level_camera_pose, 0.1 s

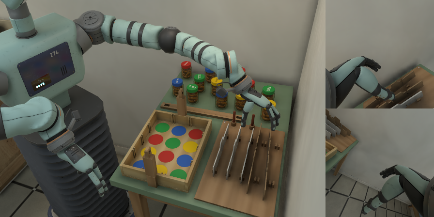R -234 586 470, 0 100 0, 75 1 -66, 81, tips 13 -10 103, 18 89 104, 3 90 105. L 227 602 651, 0 97 -26, -94 9 34, 71, tips 13 3 105, 18 -80 106, 3 -81 105. Base. Camera 1624, -6 62 78, 100 9 0
R441647368500600500575501434081t500500500i500500500m500500500 L557651413500597474406509534071t500500500i500500500m500500500 B500500500

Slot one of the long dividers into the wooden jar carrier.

R442647368 L557663413500597474406509534051t500489500i500511500m500512500
